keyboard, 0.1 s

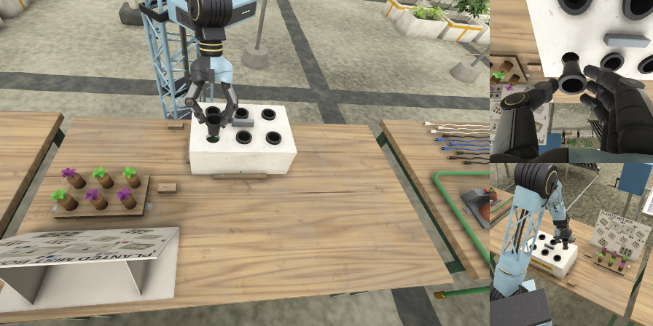R -38 486 519, 6 95 -31, 100 -3 9, 49, tips 0 -35 176, 30 29 177, 0 37 179, -30 29 177. Camera 716, 10 81 58, 99 -12 0

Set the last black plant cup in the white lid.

> a1 f3 x14
